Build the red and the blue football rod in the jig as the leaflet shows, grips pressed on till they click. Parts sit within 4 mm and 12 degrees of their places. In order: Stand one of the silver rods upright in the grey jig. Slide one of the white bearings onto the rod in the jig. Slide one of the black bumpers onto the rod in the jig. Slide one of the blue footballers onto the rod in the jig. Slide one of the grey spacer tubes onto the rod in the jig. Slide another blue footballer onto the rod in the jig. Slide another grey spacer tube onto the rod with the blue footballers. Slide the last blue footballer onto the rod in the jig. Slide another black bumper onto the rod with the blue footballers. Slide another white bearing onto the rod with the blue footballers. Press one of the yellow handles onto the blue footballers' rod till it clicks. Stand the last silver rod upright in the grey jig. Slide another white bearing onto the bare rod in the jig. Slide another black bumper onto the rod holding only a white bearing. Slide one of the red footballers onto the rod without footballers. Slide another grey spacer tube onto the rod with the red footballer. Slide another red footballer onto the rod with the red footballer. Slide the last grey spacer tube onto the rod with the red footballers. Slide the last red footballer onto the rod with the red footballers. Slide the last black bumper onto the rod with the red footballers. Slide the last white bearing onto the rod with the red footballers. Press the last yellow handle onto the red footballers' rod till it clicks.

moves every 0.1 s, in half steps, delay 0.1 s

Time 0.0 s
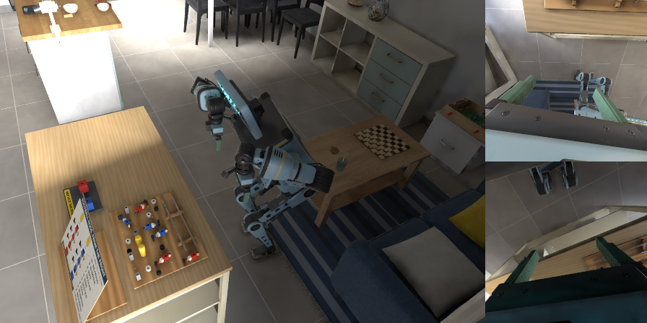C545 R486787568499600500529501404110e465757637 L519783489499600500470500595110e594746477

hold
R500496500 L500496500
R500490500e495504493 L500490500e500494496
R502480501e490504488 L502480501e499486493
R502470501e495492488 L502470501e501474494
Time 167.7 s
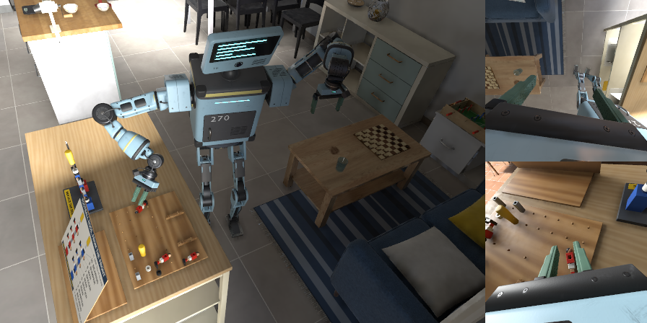C545 R399831502462569438413498550028e361755568 L607725560500600499403500475110e620685635

R499538502
R500550500
R500550500
R500542500
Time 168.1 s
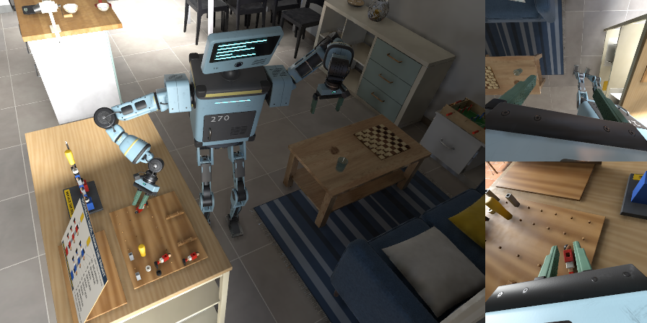C545 R399840503462569438413498550028e362760567 L607725560500600499403500475110e620685635

R500530500
R499514502
hold
R500500500
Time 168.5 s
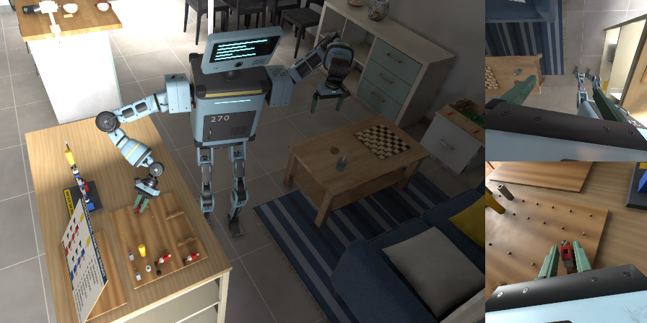C545 R399845503462569438413498550028e363764567 L607725560500600499403500475110e620685635

R500502500500500500471
hold
R500500500
hold
hold
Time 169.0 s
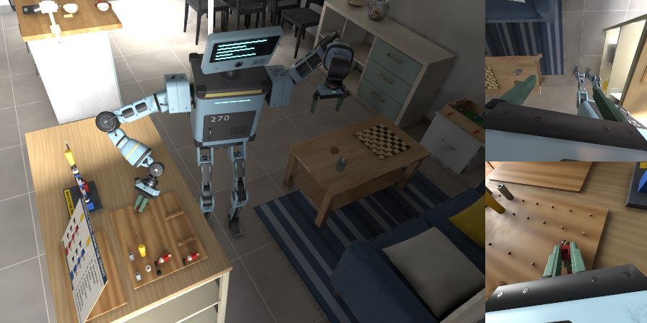C545 R399845503462569438413498550017e363764567 L607725560500600499403500475110e620685635

hold
R500478500500498500500
R495452502500494500500
R484426505498488499500
R470406510498482499500
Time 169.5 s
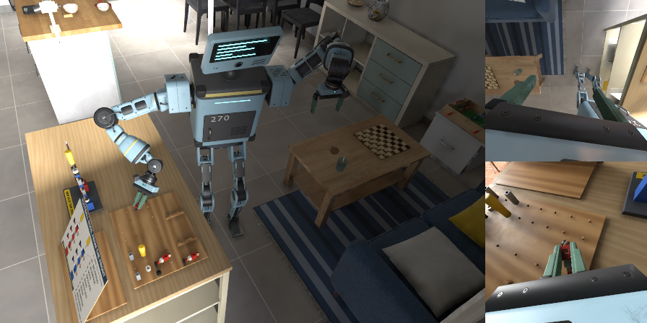C545 R398840503464569437412498548017e362760568 L607725560500600499403500475110e620685635

R459394515500476500500
R451392518501470498500e500326567
R445394519501466498500e521330582
R443398520500464500500
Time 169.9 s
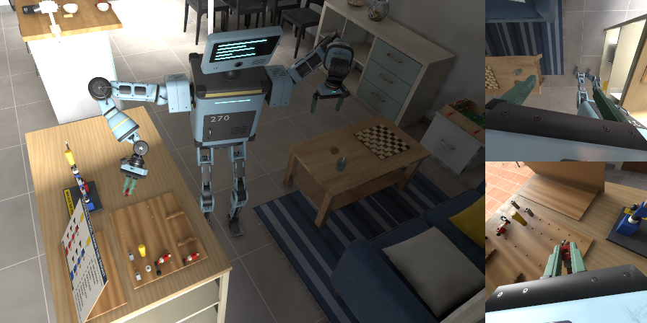C545 R388815506478568430404499529017e359728578 L607725560500600499403500475110e620685635

R441400524500462500500
R434400525500460500500
R430404527500460500500
R426406530500460500500
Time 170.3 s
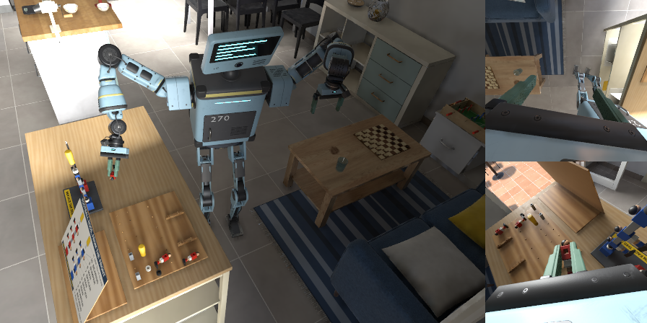C545 R374793512499569427400498500017e368700600 L607725560500600499403500475110e620685635

R425408534503462499500
R422412534503462499500e508516560
R417416534500464500500e497522537
R416422533498468499500
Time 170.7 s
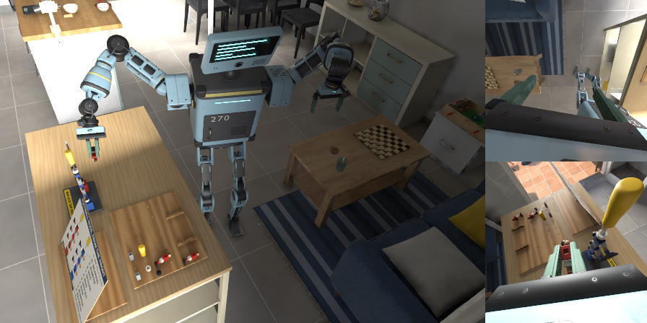C545 R357772519519569431404499472017e372700620 L607725560500600499403500475110e620685635

R410430535501472498500
R408438536501476498500
R414460533500484500500
R427484528
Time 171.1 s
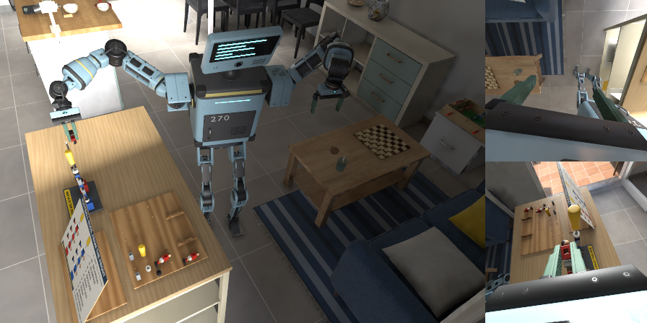C545 R339759527532569435411499455017e368706621 L607725560500600499403500475110e620685635

R452510518500498500500
R478528507
R493530501
R498526499
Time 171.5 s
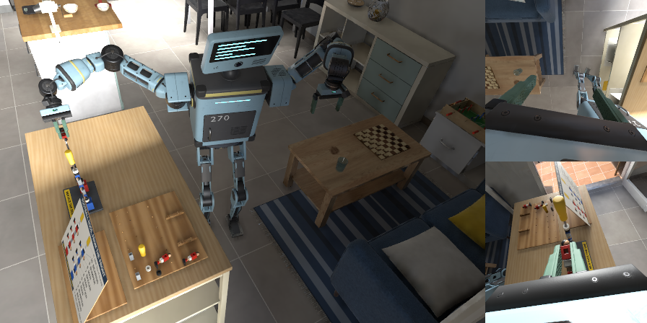C545 R328760531534569436412499452017e365711618 L607725560500600499403500475110e620685635

R501522498
R500518500
R500510500
hold
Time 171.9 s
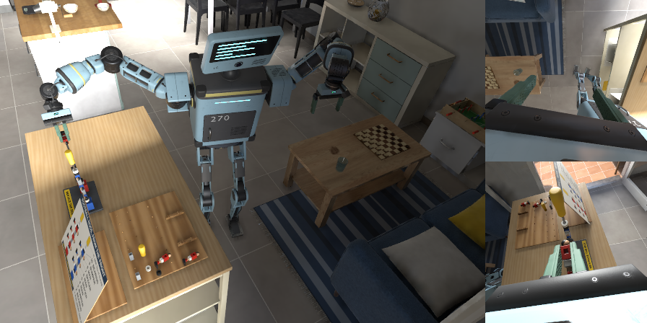C545 R328765531534569436412499452017e364713618 L607725560500600499403500475110e620685635

hold
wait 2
R500520500
R500542500
R500566500
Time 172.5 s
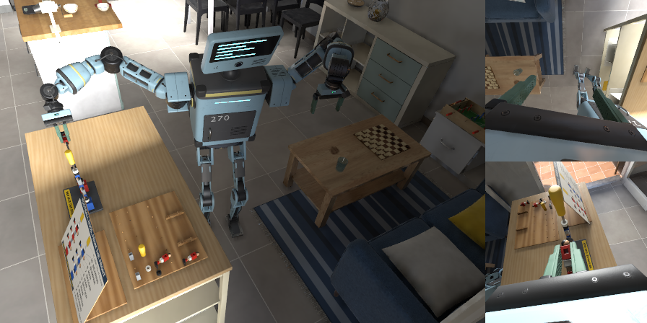C545 R328766531534569436412499452017e364714618 L607725560500600499403500475110e620685635

R499584502
R499596502
R500602500
R500604500
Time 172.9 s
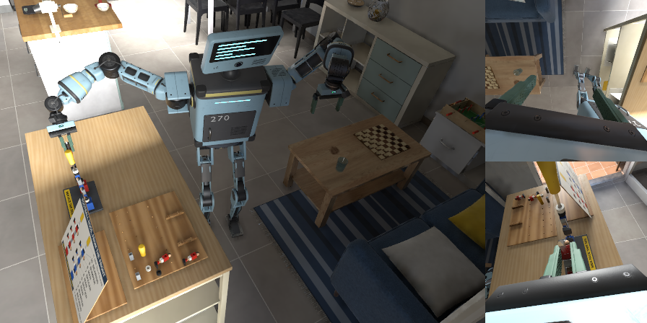C545 R328784531535569436412499452017e361722617 L607725560500600499403500475110e620685635

R500604500
R500602500
R498598499
R500584500
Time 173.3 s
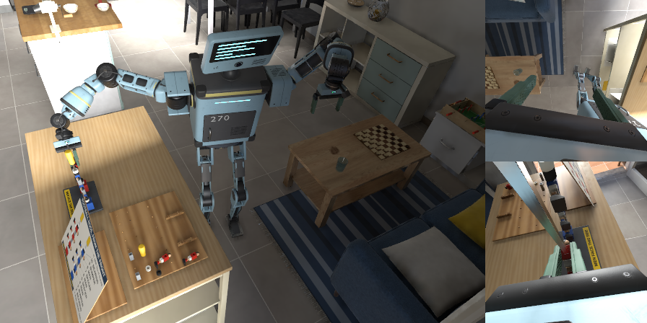C545 R328807531535569436412500452017e358733613 L607725560500600499403500475110e620685635

R500568500
R499548502
R500530500
R500514500
